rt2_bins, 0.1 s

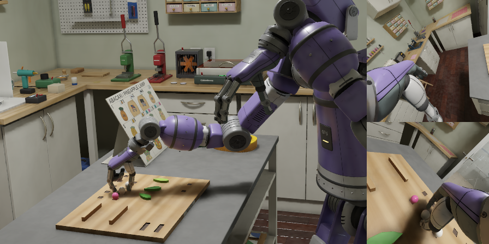R 540 -426 895, 0 0 -100, 96 -29 0, 19, tips 15 23 124, 15 70 125, 6 44 74, -10 41 66. L 427 234 1281, 0 0 -100, -100 0 0, 96, tips 15 12 123, 21 -106 124, 4 -106 125, -13 -107 122. Base. Camera 954 1235 1569, -35 -90 -26, -93 37 -4

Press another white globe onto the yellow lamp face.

0 128 128 128 128 128 128 218 128 130 128 128 126 128 128 128 128 128 128 128 128 128 128 128 128 128 0 128 128 128 128 128 128 128 128 128 128 128 128 128 128 128
